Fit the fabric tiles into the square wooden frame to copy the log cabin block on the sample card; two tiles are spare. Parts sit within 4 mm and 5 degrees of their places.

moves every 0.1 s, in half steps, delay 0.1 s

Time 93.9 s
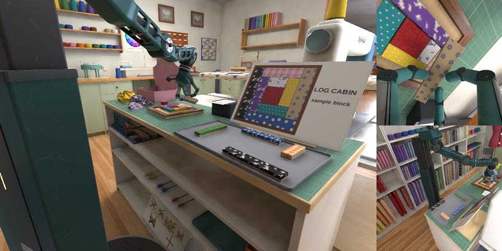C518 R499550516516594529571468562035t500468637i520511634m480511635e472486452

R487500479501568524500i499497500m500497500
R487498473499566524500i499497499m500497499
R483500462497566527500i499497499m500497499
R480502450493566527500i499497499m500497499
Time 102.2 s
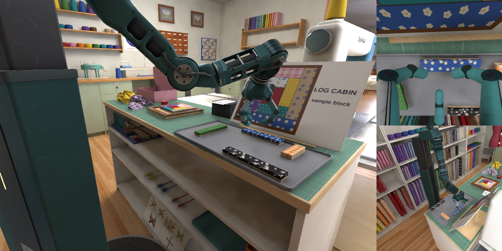C518 R559556409500600500511500401050t500467639i529517639m471517639e496511387

R543534489
R529536490500498498500
R515532494
R504524498
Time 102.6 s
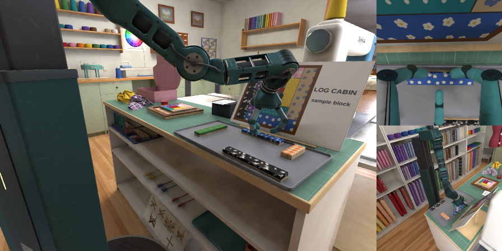C518 R566564407499600500513500401050t500467639i529517639m471517638e502504387

R500512500
R500506500
hold
hold
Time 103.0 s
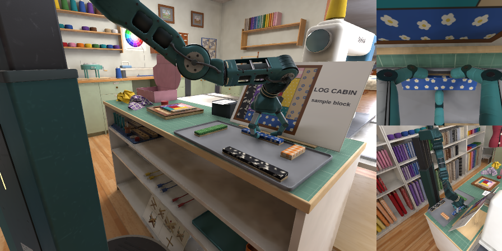C518 R567566407500600500513500401050t500467639i529517639m471517638e503503386

hold
Rt500505498i495497498m505497498
Rt500510498i491495498m509495498
Rt500501499i498499499m502499499
Rt500500499i498499499m503498499
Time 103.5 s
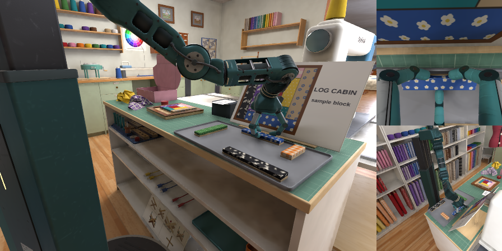C518 R567566407500600500513500401040t500472637i524514637m474515638e503503386

Rm504498498
Rt500503498i496498497m506496496
Rt500507498i493496497m509495496
hold
R498492500
R498476500i495497497
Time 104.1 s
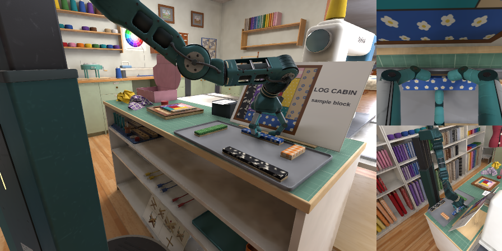C518 R567566407500600500513500401039t500473636i523513636m474515637e503503386

R493460507
R480444519
R457446540
R433458561500502502500
